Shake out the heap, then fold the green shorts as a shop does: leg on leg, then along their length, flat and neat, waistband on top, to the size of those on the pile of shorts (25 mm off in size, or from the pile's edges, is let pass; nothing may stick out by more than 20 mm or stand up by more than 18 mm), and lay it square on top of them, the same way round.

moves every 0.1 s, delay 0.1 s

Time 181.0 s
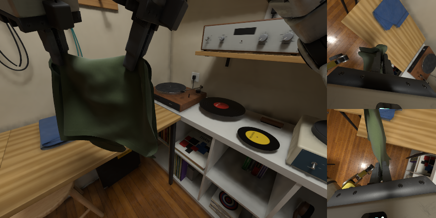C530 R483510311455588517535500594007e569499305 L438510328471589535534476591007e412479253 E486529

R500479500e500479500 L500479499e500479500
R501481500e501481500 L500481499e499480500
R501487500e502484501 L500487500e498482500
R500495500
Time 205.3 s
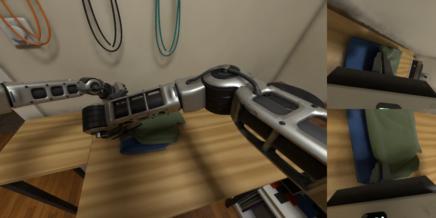C543 R470597331520581555588461525006e528535305 L456597377547571553574436521004e397534288 E497541

R489508496501500498500 L488508497
R489508496500500498500 L489508497
R490507497500500498500 L490507497500500499500
R491507497 L491507497499501498500
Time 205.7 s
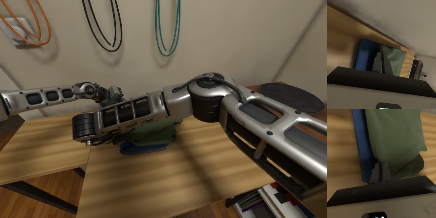C543 R465601329523580556587458525006e522537302 L451601376549570552573434520004e394538286 E497541

R493505498500500499500 L492505498
R495504498 L494505498
L496503499
R498501499
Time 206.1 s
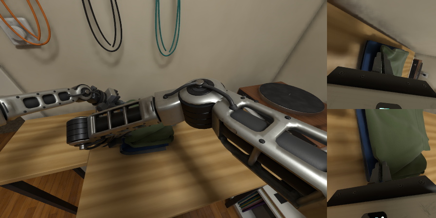C543 R462603328525579556586456525006e517539299 L448603375551569552572433520004e393541284 E497541

hold
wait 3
R499501500 L499500500
R498500500499500501500 L498500500
R497500499499500503500 L496500499
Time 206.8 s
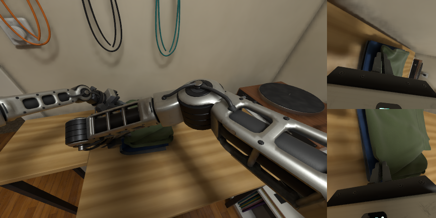C543 R461603328525579556586456525006e517539299 L448603375550569552572433520005e392541284 E497541

R496500499499501503500 L495500499
R495500499498501503500 L495500499499501500500
R495500499498500504500 L495500499
R496500500498500504500 L495499499
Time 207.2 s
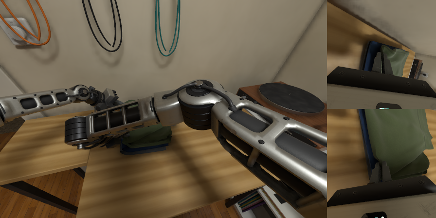C543 R460603328522581554588460525006e517540299 L446603374551569551572433520004e392542283 E497541

R496499499499500503500 L496499499
R497499499499500502500 L496499500
R498500499499500502500 L497499500
L498500500
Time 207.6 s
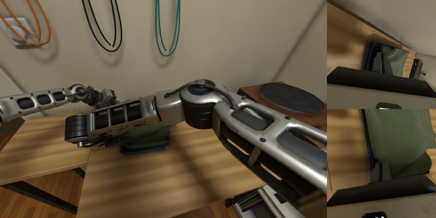C543 R458603327518583553590464526006e518540300 L445603374551570551572433520004e391542283 E497541

R499500500
hold
hold
R500500500500500500505 L499499500499500500510
R499499500500500501516 L498499499499500500518
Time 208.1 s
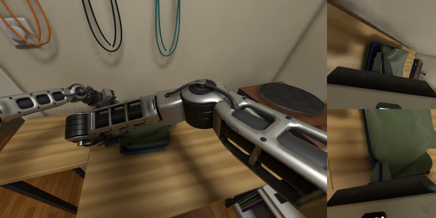C543 R458603327517584552590465526006e519540300 L444603374551570550572433520004e391542282 E497541

L498497499
R500498500499500501515 L499496499500501500513
R500497499499500501500 L498496499
R500497500500501502516 L496496499500500501513
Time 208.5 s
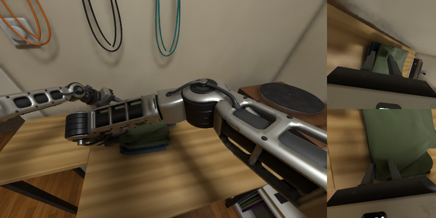C543 R458602327516584551591467526037e519539300 L443601374551570550572433520035e390541282 E497541

R500496500500501502500 L496494498
R500495499499500502511 L495493497500500501509
R501493498499500502500 L493491496500500501500
R501490498500500502500 L493489495500500502500
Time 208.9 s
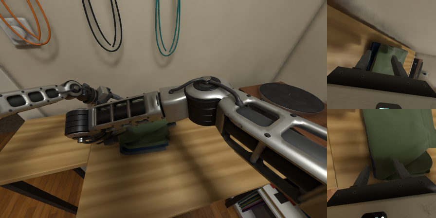C543 R458600327514585551592470526064e520538301 L441599373550571550573434520058e389540281 E497541

R503486497500500503500 L492487492500499503500
R504483496499500504500 L490484490500499503500
R505481495499500504500 L489483488500499504500
R506480496500500503500 L490483487500499504500
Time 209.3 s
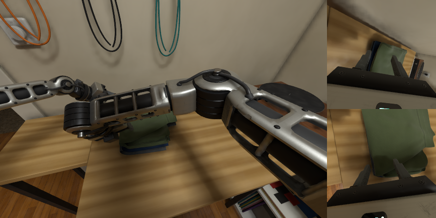C543 R459594325509586550593475526064e524536303 L437592369547573551575437521058e385535277 E497541

R510481496500500503500 L490482485500499504500
R516482497500500504500 L490483483500499505500
R525483498500499505500 L491484479500499506500e490485484
R533484499500499505497 L493485476500499506500e490485482
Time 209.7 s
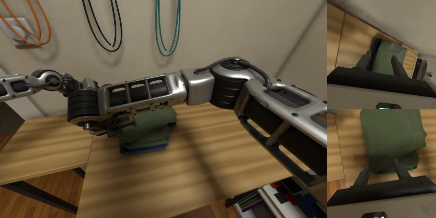C543 R465586324504586550594480527064e532531306 L433585362540576552579443522058e381529271 E497541

R538484500501500504500 L493485473500499507500
R540485501501500504500 L493486472499499507500
R540485501500500504500 L492485472499499507500
R541485501500500504500 L493485473500499508500
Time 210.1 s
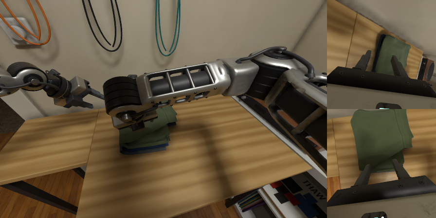C543 R481579323497586551595487527061e551528309 L429578350531579552584451523058e376524262 E497541

R541485501500500504500 L493486473500499508500
R541486501500500505500 L493487473500499507500
R541488501500500505500e551494485 L494488474500499506500
R542489502501500504500e551496481 L496490474500499506500
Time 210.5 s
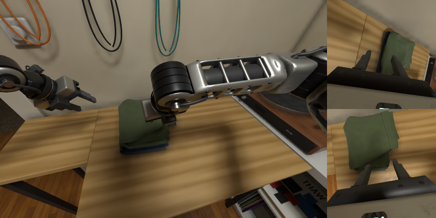C543 R499572324491585552596494528061e573526306 L426572338521582553589461525058e372523252 E497541

R543491503501500504500e551500476 L497492475500500506500
R543494503500500504500 L498493476500500505500
R543495504500501505500 L498495476500499504500
R542494504500501505500 L498495476500499505500
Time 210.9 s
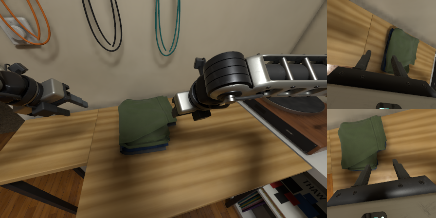C543 R517569325485584553596500528061e595526296 L425568328514583554591468525058e370525245 E497541

R541494503500500504500 L498495477500500505500
R539495503500500504500 L498495479499500505500
R534496503500500504500 L498496482499499504500
R527497503500500503500 L499497485
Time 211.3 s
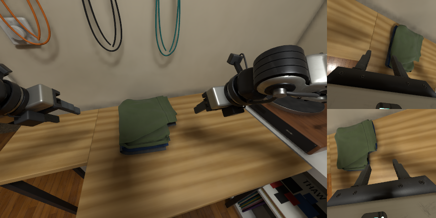C543 R535566326479582553596507527061e613528278 L424566318508584554593475526058e368527238 E497541

R515498502 L499498492500500501500
hold
L500501500
hold
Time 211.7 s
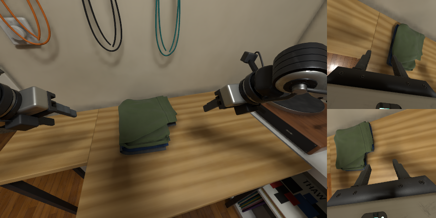C543 R540565327477582553596509528061e619529270 L424566315506584554593476526058e368528236 E497541

R499500500500500500497 L501500501
R492502500500497499500 L502502507499499500500
R483504500499494498495 L504504513499498501497
R475506500499490498500e487496521 L506506519498497501500e506485526
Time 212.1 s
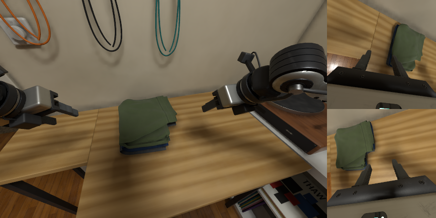C542 R538566327477582552595508530054e618529271 L424566317506584553593476527056e368527238 E497541

R470506500499487497497 L507507522497496502500e508483532
R468506500499486497500 L508506524497495502500e511482534
R466507499498486497496 L508507525497495501495
R466507499498486497500 L508507526498495501500
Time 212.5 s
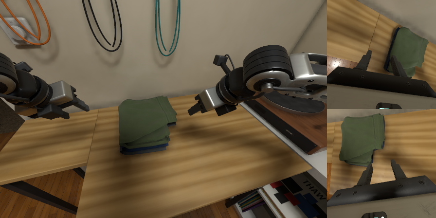C543 R525569327471584545588504547047e611528281 L428569326500587550592480534049e372520251 E497541

R466507499498485497496 L508508526498495502497
R466507499498485497500 L508507526497495502500
R466507499499486497497 L508507525497495502497
R466507499499486497500 L508507525497495502500
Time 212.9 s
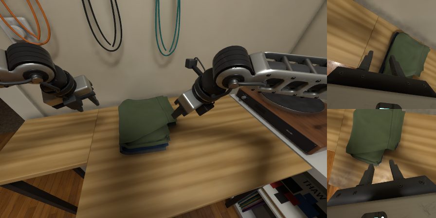C543 R510572326467587536576502565040e600529292 L431572338494589546589484542043e378516265 E497541

R467507499498486497496e472498518 L508507525498495501497
R467507499498486497500 L509507525498495501500
R466506499499486497497 L508507526498496502497
R467507499499486497500 L508507526497496502500
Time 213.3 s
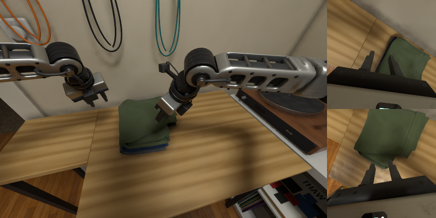C543 R495575326465590526560500580033e588529300 L435576349489590541586488549037e387515276 E497541

R467507499498486497496 L508507525497495501497
R468508499498486497500 L509508524497495501500
R468509499499486498500 L509510524498495502500e527501521
R469512500499487498500 L509511523498496502500
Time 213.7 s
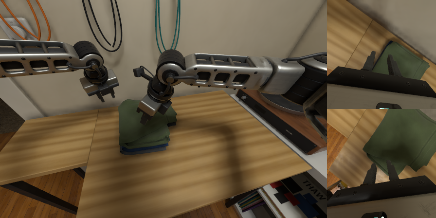C543 R481578326464592516542500591029e574530306 L439579360484592536583493556035e397516287 E497541

R471514500499489498495 L509513522498497502496
R471516499500490498500 L509515522499497502500
R472517499500489499497 L510516521499497502497
R473518499500489499500 L510516520499497502500
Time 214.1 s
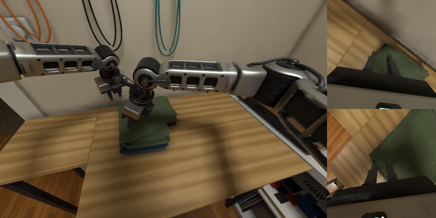C543 R468585326465593509526500597021e560533309 L442585369479592532580497560027e409519295 E497541

R475518499500490498500 L509516519499497501500
R479517499500492499500 L507515516499497501500
R484516500500495499500 L506514511
R491515500500497500500 L504514506
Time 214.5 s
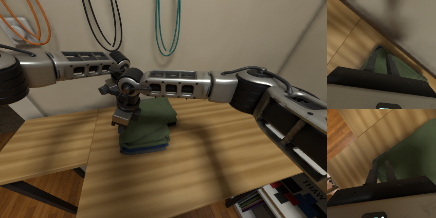C543 R458592325466594504512500599021e548538308 L446592377476593529577500564028e421525300 E497541

R496515500 L501514503500500500500
R500514500 L500515501
R500514500 L500514501
R500514500 L500514500
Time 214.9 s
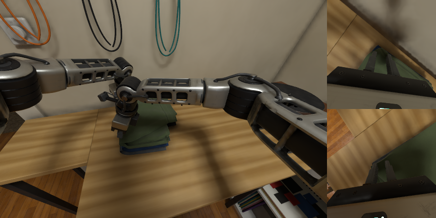C543 R456599325466594503510500599021e545541308 L447598378476593529577500564028e425529302 E497541

R500513500 L500512500
R500511500 L500511500
R500509500 L500509500500500500497
R500505500500500500497 L500505500
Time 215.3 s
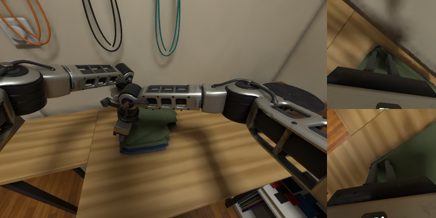C543 R456604325466594503510500599021e545544307 L447604378476593529577500564026e425532302 E497541

R500502500500500500508
hold
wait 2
L500501500500500500503
R500500500
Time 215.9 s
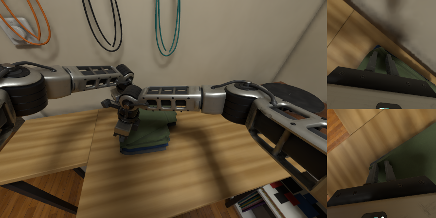C542 R456605325466594503510500599019e545545307 L447604378476593529577500564025e426533302 E497541

hold
L500501500500500500497
hold
hold
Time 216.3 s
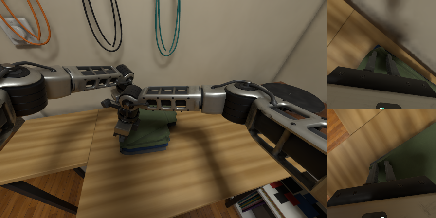C543 R456605325466594503510500599019e545545307 L447604378476593529577500564025e425533302 E497541

hold
R500501500
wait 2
R500502500 L500502501500500500503
R500503500 L500503501
R500504501 L500503500
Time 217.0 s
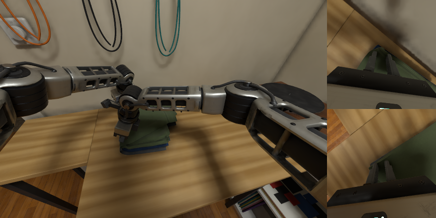C542 R456605325466594503510500599019e545545307 L447605378476593529577500564028e426533302 E497541

R500504500 L500503500500500500497
hold
hold
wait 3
R501499500 L500499500
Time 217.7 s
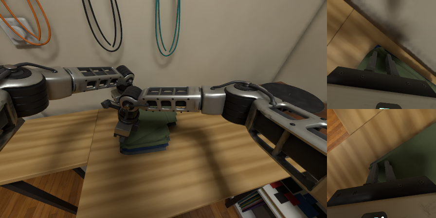C542 R456605325466594504510500599019e545545307 L447605378476593529577500564025e426533302 E497541

R501495500 L500495500
R500491500 L500490500
R500487500 L500486500500500500503
R500485501 L499485500
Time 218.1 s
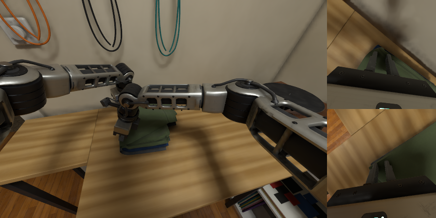C543 R456603325466594503510500599019e545544307 L447602378476593529577500564025e425532302 E497541

R500484501 L499485500
R502484500500501500500 L499485499
R505485499500502500503 L498486497500501500504
R509487500500505500500 L496487493501502499500
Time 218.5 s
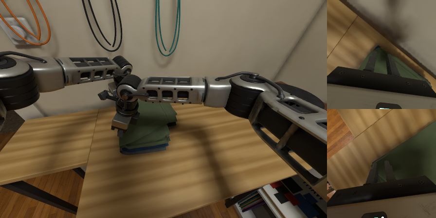C543 R457596325466594504511500599019e546541308 L446595378476593529577500564029e424528301 E497541

R512487500500507501500 L494488491502503498500
R514487499501509502500 L492489489502504498500
R516488499501509502504 L491489488501504498504
R517488500500509501500 L491489488501504498500
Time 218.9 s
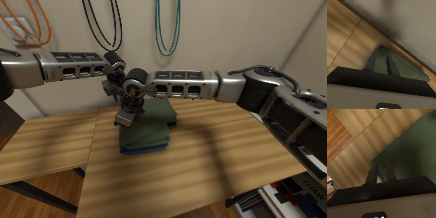C543 R463590325465593508522500597026e552537309 L444590373480592533580496560033e415524298 E497541

R516488499500509501500 L492489488502504498500
R516488499500509501500 L492490488502504497500
R515489500500508501503e516490499 L492490489501503497500
R513491500500507501500 L493492491501503498500
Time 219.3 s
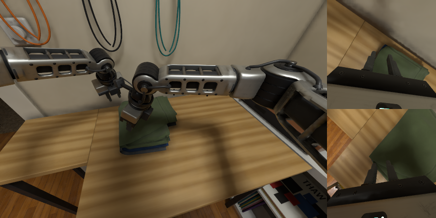C543 R470585325465593513535500594029e560534309 L440586368485592536583492555033e406520293 E497541

R510493499500505501500 L495493493501502499503
R506496500 L497496496
hold
hold
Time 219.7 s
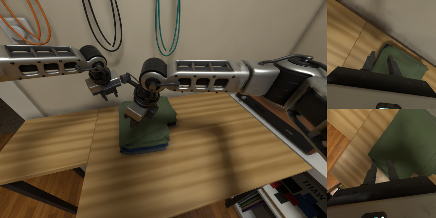C542 R473582325464592516541500591029e565532308 L438583366488592538585490553036e401519290 E497541

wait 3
R500500500
hold
L500501500
hold
hold
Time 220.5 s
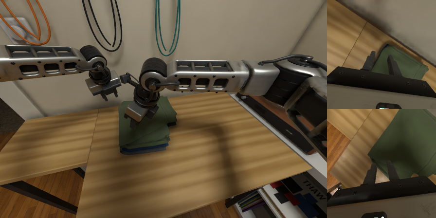C543 R473582325464592515541500591029e565532308 L438583366487592537584490553036e401519290 E497541

hold
R507502501500499498500 L503502504500502501500
R514505503499498497497 L506505510501504502497
R521508505498496496500 L509507514502506503500e513502509
R524510505498494494500 L510507517503507504500e515503510
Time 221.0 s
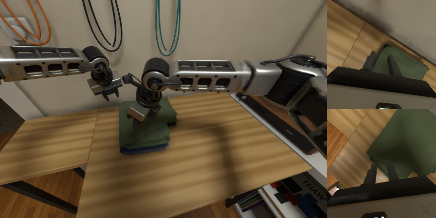C543 R476583325466593515539500592026e566532308 L439584368487592538586491550033e403520291 E497541

R526510505498494493500 L511508518503508504500e516504510
R527510506498494493497 L511509519502509504496
R528510506498494494500 L511509519502508505500
R528510506498494494500 L511509518503508505500
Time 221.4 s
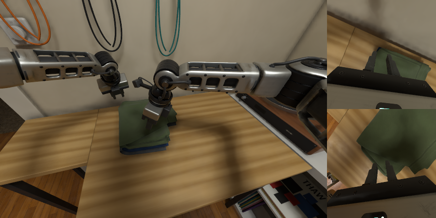C543 R487588327474596509531499595023e572533307 L444588375487589543592495539029e410522296 E497541

R525511505498494493500 L510509517503508504500
R521511504498494494500 L508510515503507504500
R515512503499496496500 L506511510502505502500
R509513502 L504512505501502501497
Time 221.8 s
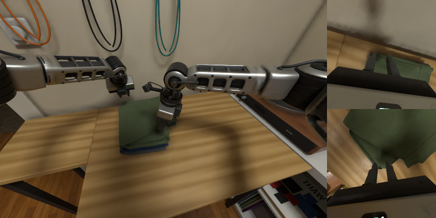C543 R498592330482598504522500598023e576534305 L448592383486587548596500529029e417525299 E497541

R503514501 L501512503500500500497
R501515500 L501513501
R500514500 L500512500
R499514500 L500513499
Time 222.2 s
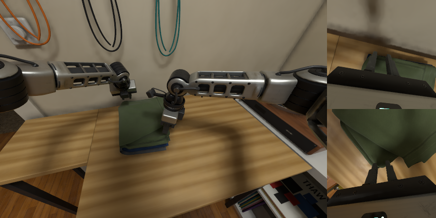C543 R501598330484599504521500598023e577536305 L449597384486587548596500527026e419529300 E497541

R500513500 L500512500
R500512500 L500511500
R500510500500500500497 L500509500
R500508500 L500507500
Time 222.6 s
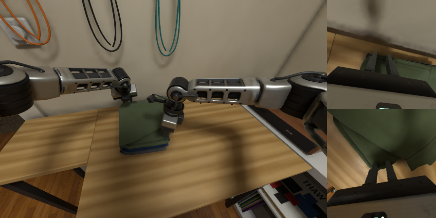C543 R500604330484599504521500598023e577539305 L449603384486586548596500527026e420532300 E497541

R500506500 L500506500
R500504500 L500505500
L499504500
hold
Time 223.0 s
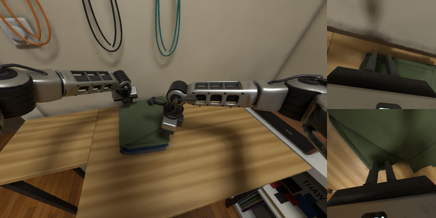C542 R500606330483599504521500598020e577540305 L449604384486586549596500527026e420533301 E497541

hold
hold
R500498500 L499499500500500500503
R500494500499500500503 L499495500
R500489501 L500490500
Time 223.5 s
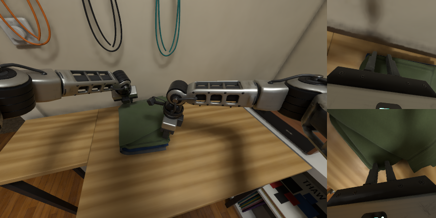C543 R500606330484599504521500598020e577540305 L449604384486586549596500527028e420533300 E497541

R500485501 L500485500
R500483500 L500483500
R501484500500501500503 L499484499
R503484500 L498484496500500500503
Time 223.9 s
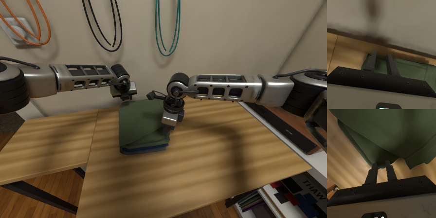C543 R500599330483599503521500598027e577538305 L449598384486586549596500527028e419530300 E497541

R505483499501503501506 L497484492500500499508
R508484498502507503500 L494484486500500498500
R512484499502511505507 L491485480500500497506
R515484499502513506500 L489485476501500497500
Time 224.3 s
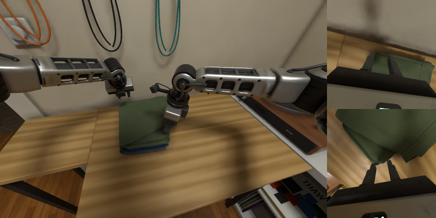C543 R503592330481598506528499596039e581534304 L447591379488586549596498527042e413525298 E497541

R516485499502514506507 L489486475501500497506e473486483
R516485498501513505500e523492488 L488486474500500497500e474485481
R516485499501513505507 L488486474500500497506e474490480
R516485499502513506500 L488486474501500497500e475492479
